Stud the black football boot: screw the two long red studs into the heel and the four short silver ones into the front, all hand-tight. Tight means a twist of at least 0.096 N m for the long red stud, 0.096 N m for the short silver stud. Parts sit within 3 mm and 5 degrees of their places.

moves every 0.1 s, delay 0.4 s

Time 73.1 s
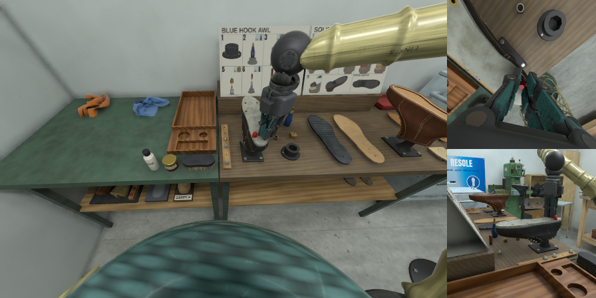C549 R538587347499600500548501412013e643502292

R499499500500497500500
R499497500500479500500
R499494500500458500500e511519508
R500495500500448500500e513524510
R500497500500447500500e511523511
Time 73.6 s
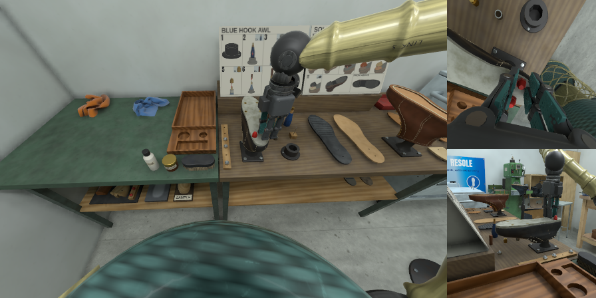C549 R538587347500600500521500402022e639497289

R499499500500448500500
R500500500499448500500
R500500499499448500500
R499500500500448500500e507521510
R499500500500448500500
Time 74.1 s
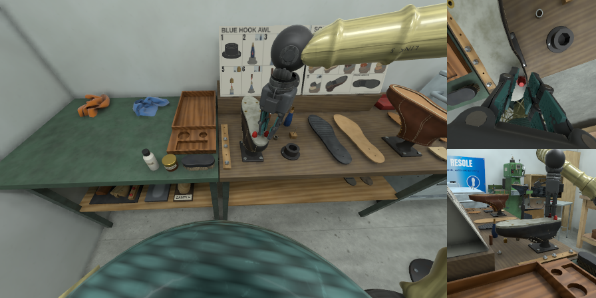C549 R538584347500600501586500450022e644506293

R500501500500448500500
R500500500500448500500
R500500500499448500500e505519509
R499500500499448500500
R499501500500448500500
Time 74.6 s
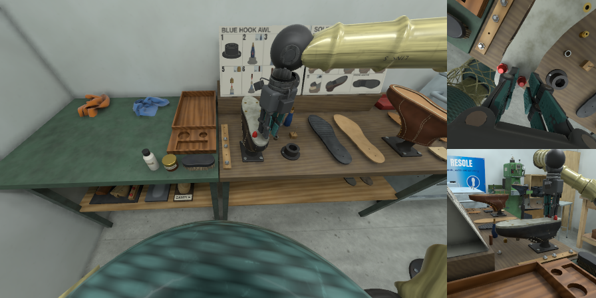C549 R538584347500600500589500545022e648517298

R499500499500448501500e504518507
R500500499500448500500
R500501501500448500500
R499500500499448500500e501517508
R499499500499448500500
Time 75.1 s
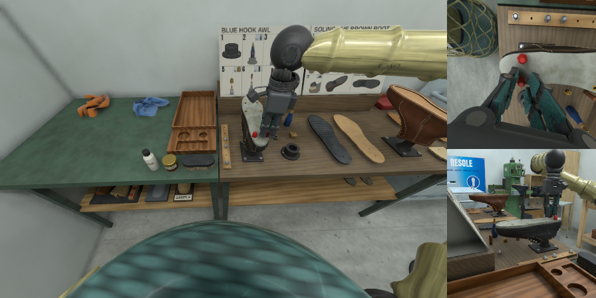C549 R538584347500600501511499599022e650526303

R500500500500448500500
R500501500500448500500e501516507
R499501500500448500500
R500502500500448500500
R500504500500448500500e500517507
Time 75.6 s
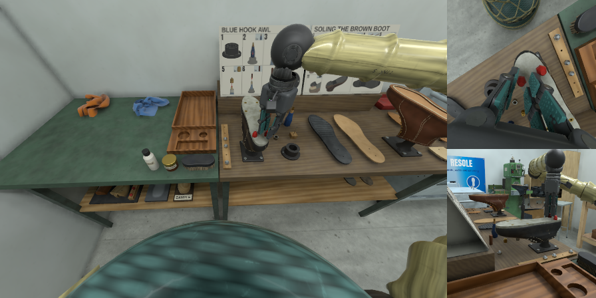C549 R538584347500600500422500563022e651535306

R500505500500448500500e499519508
R499505500500453500500e499517507
R499503500500460500478
R499501500500474500500
R500500500500490500500
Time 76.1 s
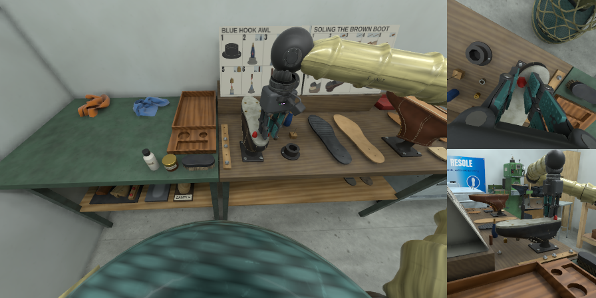C549 R538586347500600500405500469022e652544310

hold
hold
hold
R500499500500521500500
R500499500500543500500
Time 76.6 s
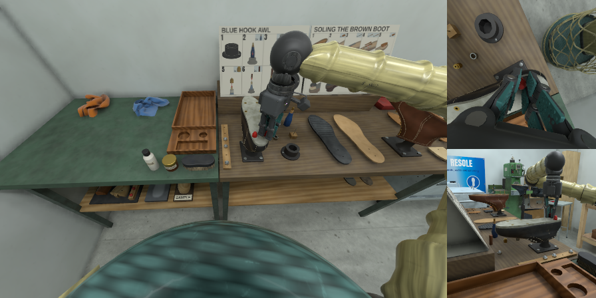C549 R538587347500600500432500427013e652549312

R500499500500550499500e500487496
R500500500500551499500
R500500500500552500500
R500500499500552500500e499486494
R500500500500552500500
R500500500500553500500e499486494
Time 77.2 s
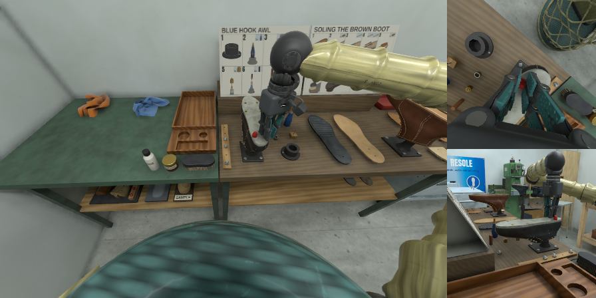C549 R538587347500600500405500469013e652545310

R500500500500553499500
R500500500500553499500e498485495
R500500500500553500500
R500500500500553500500
R500500500500553499500e498485494
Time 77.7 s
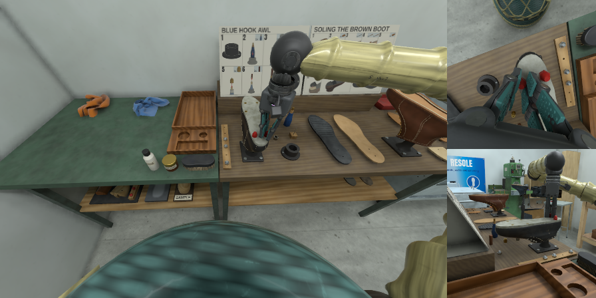C549 R538587347500600500423500564013e652537307

R500500500500552499500
R500500500500552500500
R500500500500553499500e496483493
R500500500500553499500
R500500500500553499500
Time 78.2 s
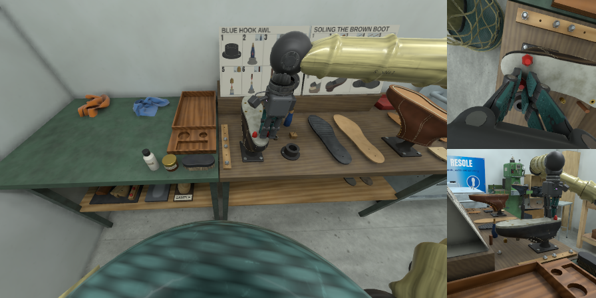C549 R538587347500600500513500599013e651529304

R500500500500553499500e495482493
R500500500500553499500
R500500500500553499500e493481493
R500500500500552499500
R500500500500542499500
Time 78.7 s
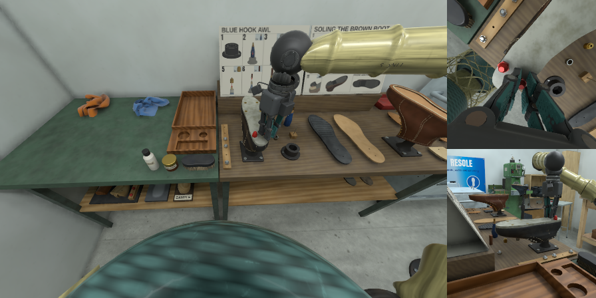C549 R538587347500600500591500542013e649519299

R500500500500528499500
R500500500500515499500e497496499
hold
R500500500500503500500
hold
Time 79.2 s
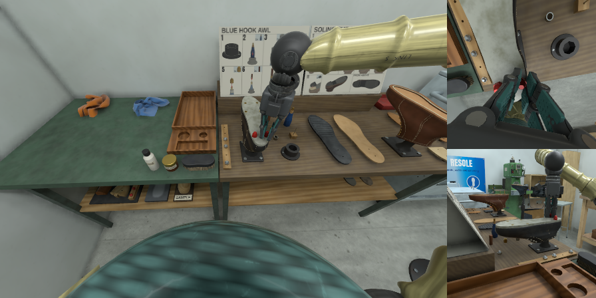C549 R538587347499600500588501452013e646510295

hold
R500500500500501500514
R500500500500501500507
hold
hold
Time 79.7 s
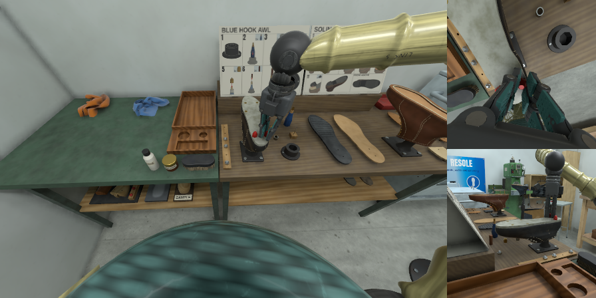C549 R538587347500600500581500441014e645509295

R499499500
hold
hold
hold
hold
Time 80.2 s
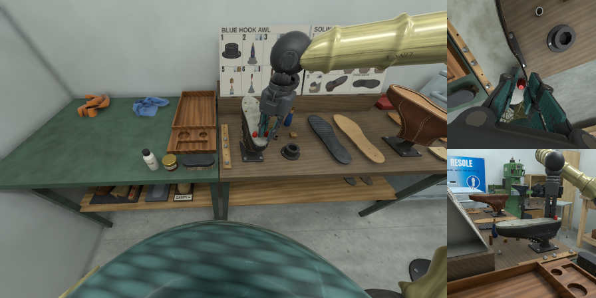C549 R538587347500600500580500440021e645509295

R498489499500495500500
R493479498500488500508
R476483495500479500500
R459493492500471500500
R449499491500466500500e467496534
R449502490500464500500e465501537
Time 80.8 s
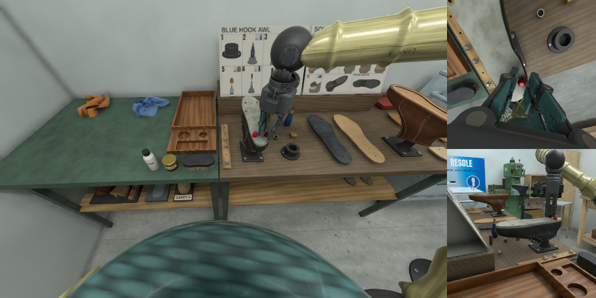C549 R537583346500600500583500445021e645508294

R454513490499462500500e466508538
R459525492499461500500e470516539
R471537495500462501500
R484546497500462501500
R495547498500463501500
